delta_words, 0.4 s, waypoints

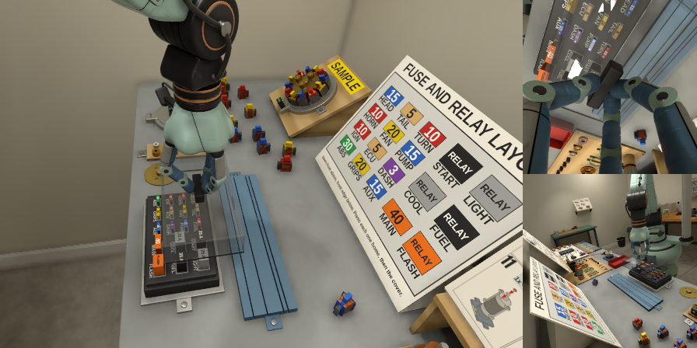R -60 376 390, 1 100 0, 97 -1 23, 5, tips 0 -18 145, 5 5 144, -4 5 145. Base. Camera 520, 6 66 75, 100 -9 0

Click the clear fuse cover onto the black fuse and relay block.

R left 36 down 36 near 12 tipleft 1 open 42t500536473i462477456m538476452 B500500500
